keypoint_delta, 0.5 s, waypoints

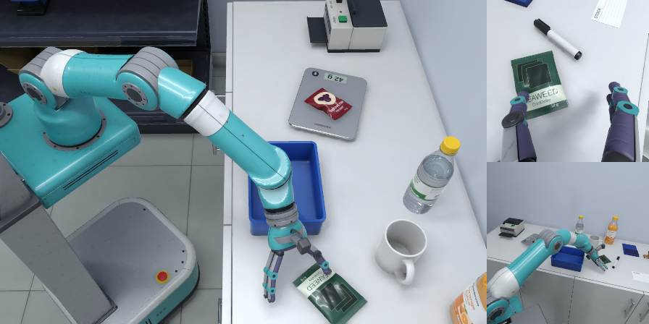R 103 836 328, 25 74 -63, -91 -6 -42, 106, tips 0 -63 122, 10 63 123, -10 63 123. Camera 880, 0 81 59, 100 0 0

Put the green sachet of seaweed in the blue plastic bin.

R532490503492504494486503507t500499500i500500500m500500500
